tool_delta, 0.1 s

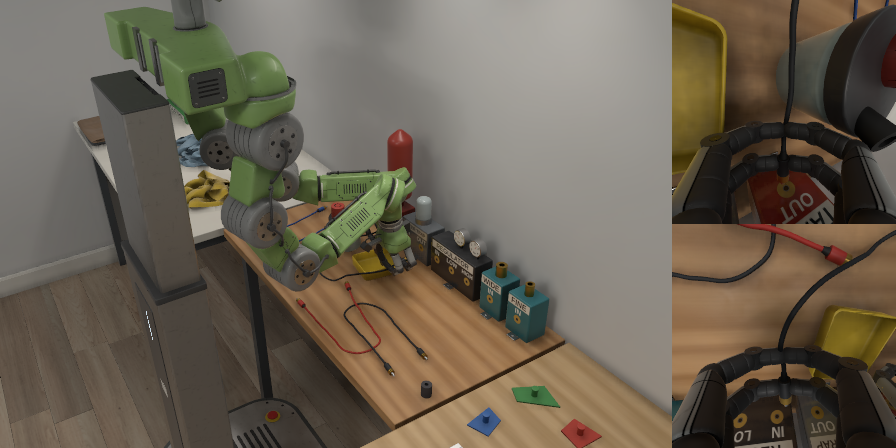R 112 996 1453, 10 98 17, -52 -9 85, 0, tips 19 -5 127, 18 5 128, -18 12 129, -18 -11 128. L 65 1019 1667, -24 86 44, -43 -50 75, 0, tips 19 6 130, 18 -6 131, -18 -12 129, -18 11 129. Base. Camera 1061, -2 51 86, 100 5 0

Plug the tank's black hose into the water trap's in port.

R500500500t500518487i500471475m500470476r500530476 L497503503501499499500t499479482i500532469m500531476r500470475 B500500500
